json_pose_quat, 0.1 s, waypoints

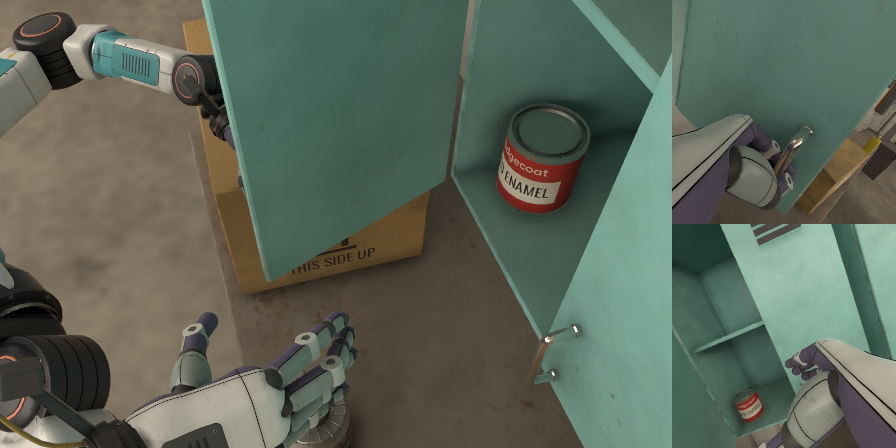R 171 -415 757, 81 44 -39, 55 -81 22, 93, tips 15 -10 122, 21 103 119, 4 105 123, -13 105 119, -28 101 98. L 349 -177 525, -70 -55 -45, -62 79 0, 0, tips 13 -44 120, 21 -50 120, 4 -49 121, -12 -53 120, -28 -50 106. Camera 32 -644 1231, 42 44 -80, 69 -72 -4
{"right": {"position": [0.171, -0.415, 0.757], "rotation": [0.073, -0.777, -0.302, -0.547], "gripper": 0.093, "thumb": [0.015, -0.010, 0.122], "index": [0.021, 0.103, 0.119], "middle": [0.004, 0.105, 0.123], "ring": [-0.013, 0.105, 0.119], "little": [-0.028, 0.101, 0.098]}, "left": {"position": [0.349, -0.177, 0.525], "rotation": [0.496, 0.278, -0.804, 0.173], "gripper": 0.000, "thumb": [0.013, -0.044, 0.120], "index": [0.021, -0.050, 0.120], "middle": [0.004, -0.049, 0.121], "ring": [-0.012, -0.053, 0.120], "little": [-0.028, -0.050, 0.106]}}

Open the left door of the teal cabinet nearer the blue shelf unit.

{"right": {"position": [0.172, -0.415, 0.756]}, "left": {"position": [0.382, -0.112, 0.525], "rotation": [0.506, 0.236, -0.817, 0.146], "thumb": [0.021, -0.079, 0.098], "index": [0.019, -0.032, 0.110], "middle": [0.005, -0.042, 0.117], "ring": [-0.011, -0.045, 0.117], "little": [-0.028, -0.051, 0.107]}}
